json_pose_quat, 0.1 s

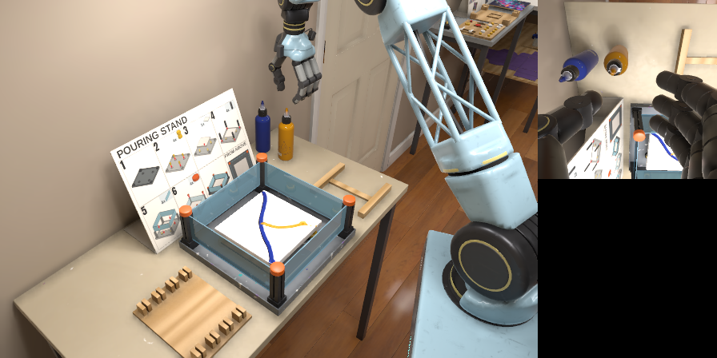R 616 -551 270, 1 0 -100, -93 36 -1, 59, tips 0 -42 176, 30 41 178, 0 41 178, -30 41 178. Base. Camera 251 622 897, 27 -73 -62, -94 -35 0
{"arm": {"position": [0.616, -0.551, 0.270], "rotation": [0.002, -0.564, 0.826, -0.004], "gripper": 0.059, "thumb": [0.000, -0.042, 0.176], "index": [0.030, 0.041, 0.178], "middle": [0.000, 0.041, 0.178], "ring": [-0.030, 0.041, 0.178]}, "base": [0.000, 0.000, 0.000]}

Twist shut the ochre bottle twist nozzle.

{"arm": {"position": [0.579, -0.516, 0.296], "rotation": [0.001, -0.565, 0.825, -0.001], "gripper": 0.070, "thumb": [0.000, -0.047, 0.176], "index": [0.030, 0.046, 0.178], "middle": [0.000, 0.045, 0.178], "ring": [-0.030, 0.046, 0.178]}}
